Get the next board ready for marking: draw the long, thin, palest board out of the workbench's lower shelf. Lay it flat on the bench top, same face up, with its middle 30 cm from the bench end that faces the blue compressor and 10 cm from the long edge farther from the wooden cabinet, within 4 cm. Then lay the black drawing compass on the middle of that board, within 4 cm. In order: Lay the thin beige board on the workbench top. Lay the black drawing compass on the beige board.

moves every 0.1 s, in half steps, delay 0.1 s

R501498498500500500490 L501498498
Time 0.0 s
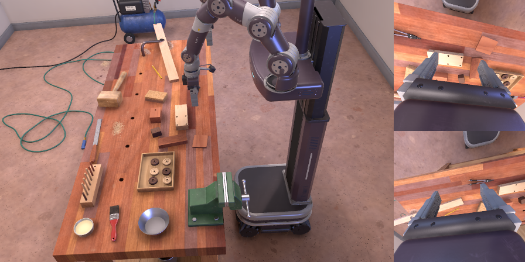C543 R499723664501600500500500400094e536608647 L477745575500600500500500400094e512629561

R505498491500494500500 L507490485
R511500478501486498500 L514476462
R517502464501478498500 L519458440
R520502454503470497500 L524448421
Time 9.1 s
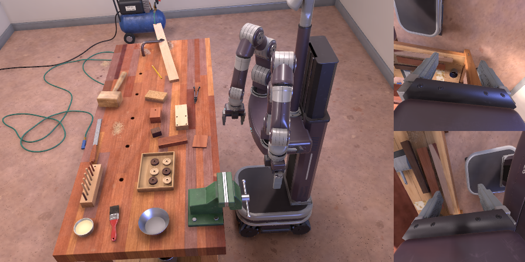C543 R522813600493598517600507502084e545693612 L555783483500600501500500400094e565683535

R499530502e500530500 L500530503e500530500
R500530503e500530500 L500528500e500530500
R500528503e502530501 L500526500e500530503
R500524500e505528504 L500524503e501530506
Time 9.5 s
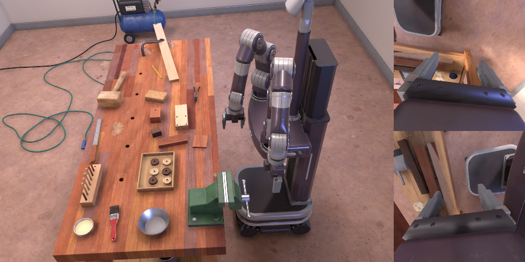C543 R522820601493598517600507502084e545699612 L555790483500600501500501400094e565689535

R500516500e508524509 L500516503e502528510
R500510500e506514505 L500510500e501518506
L500504500
R500502503
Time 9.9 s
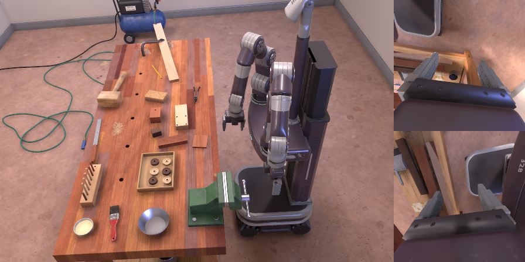C543 R522822600493598517600507502084e547703613 L555792483500600500500500400094e565693537

hold
hold
hold
R500502500e500502500 Le500502500
R500506500e500508500 L500506503e500508503
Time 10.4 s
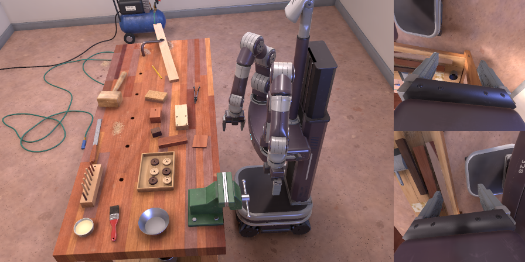C543 R522822601493598517600507502084e546703613 L555793483500600501500501400094e565693536

R499514502e500514500 L500514503e500514500
R500520503e500522500 L500520500e500520500
R500526500e500526500 L500526500e500526500
R500534500e498532496 L499532502e500530497
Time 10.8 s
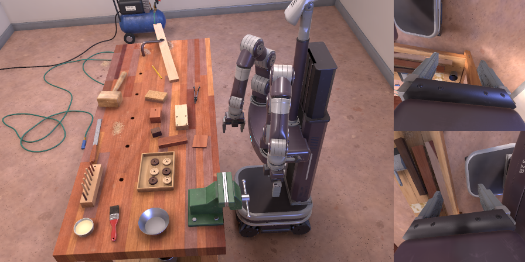C543 R522826601493598517600507502084e546706613 L555796483500600501500501400094e565696536

R500540500e494536492 L499538502e499530494
R500538503e495536493 L500538500e499530494
R500530503e500530500 L502532501e500530500
R502530501e500530500 L500528503e502530501
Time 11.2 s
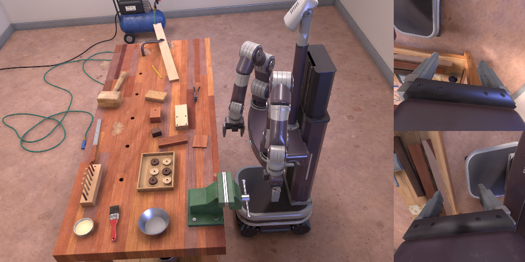C543 R522834601493598517600507502084e545713612 L555805483500600501500501400094e565703535

R500530500e500532500 L500528503e500530500
R499530502e500530500 L499528502e500530500
R499530502e500530500 L500530500e500530500
R500528500e502530501 L502528501e502530501
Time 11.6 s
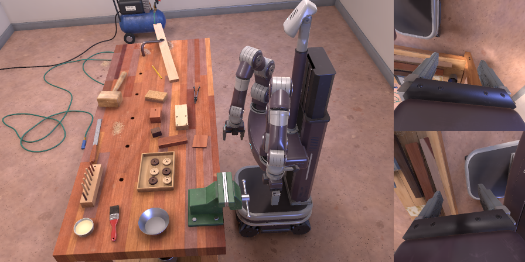C543 R522841601493598517600507502084e545720612 L555811483500600501500501400094e565709535

R500528500e500530500 L502528501e500530500
R502528501e500530500 L500528503e500530500
R500528503e500530500 L499528502e502530501
R500532503e498532499 L499530502e500530500
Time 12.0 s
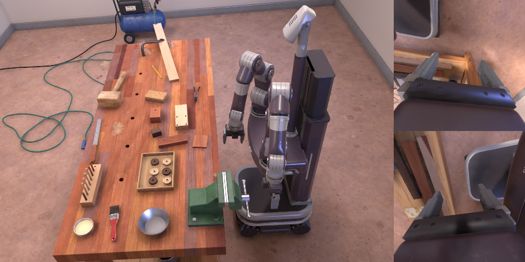C543 R522847601493598517600507502084e545726612 L555818483500600501500501400094e565716535

R500532500e498532499 L500530500e500530500
R500530500e502532501 L500528500e502530501
R500528500e502530501 L502528501e500530503
R499528502e500528500 L500528503e502530501
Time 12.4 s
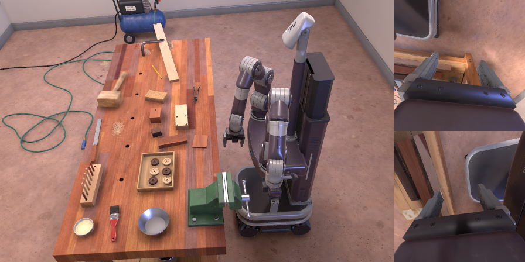C543 R522854601493598517600507502084e545733612 L555824483500600500500500400094e565723535

R500530503e500530500 L499530502e500530500
R502530501e500530500 L499528502e500530500
R500530500e500530500 L502530501e500530500
R500530500e500532500 L502530501e500530500
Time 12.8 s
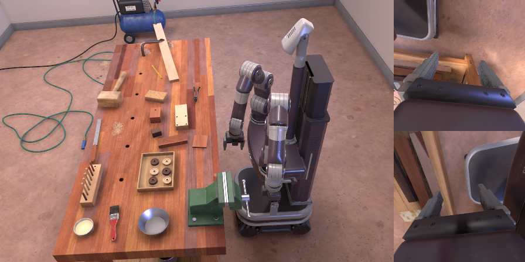C543 R522861601493598517600507502084e545739612 L555831483500600501500501400094e565729535

R499530502e500532500 L499530502e500530500
R499530502e498530499 L499530502e500530500
R502532501e498532499 L500530500e500530500
R502528501e502530501 L500526500e500530503
